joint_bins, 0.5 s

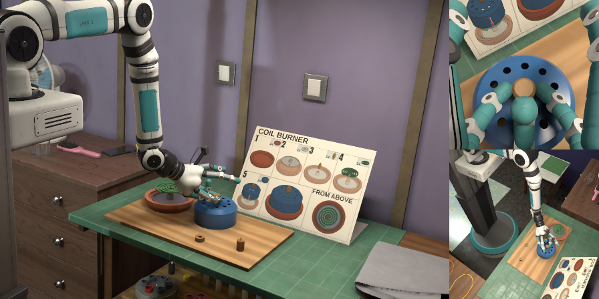R joints 6 75 96 -142 49 -43, 674 -182 101, 64 -54 -55, -72 -17 -67, 72, tips 0 -90 147, 86 -28 147, 12 17 150, 13 -17 93, -20 -6 150. Torso joints 893. Camera -657 -825 693, 87 41 -29, 44 -89 7

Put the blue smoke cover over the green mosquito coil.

127 117 137 130 127 126 91 128 128 128 128 128 128 125 124 127 128 128 128 132 129 128 128
